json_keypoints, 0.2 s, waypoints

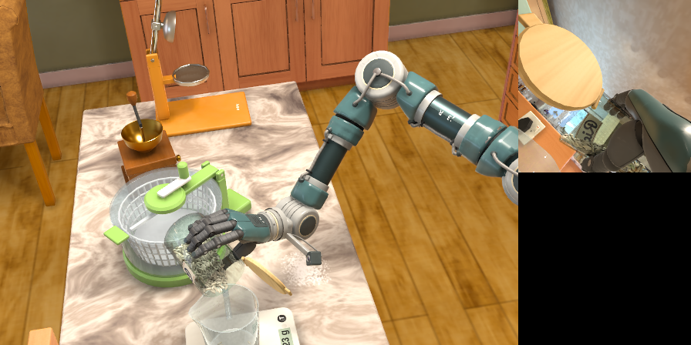R 466 -607 224, 87 -39 -30, 36 10 93, 82, tips 18 -2 125, 20 97 126, 4 94 125, -13 95 122, -28 99 105. Camera 1066 50 1128, -59 -50 -63, -60 80 -7
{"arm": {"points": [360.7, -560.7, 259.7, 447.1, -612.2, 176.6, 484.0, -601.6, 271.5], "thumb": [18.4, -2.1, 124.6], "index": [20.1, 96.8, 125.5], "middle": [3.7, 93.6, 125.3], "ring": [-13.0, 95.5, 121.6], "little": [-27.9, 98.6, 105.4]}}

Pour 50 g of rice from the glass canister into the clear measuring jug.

{"arm": {"points": [363.7, -554.8, 260.0, 450.2, -611.6, 185.2, 483.4, -599.0, 265.2], "thumb": [17.3, 42.1, 120.8], "index": [20.3, 73.8, 126.8], "middle": [4.3, 80.0, 124.4], "ring": [-12.7, 89.3, 122.1], "little": [-28.0, 98.7, 105.7]}}
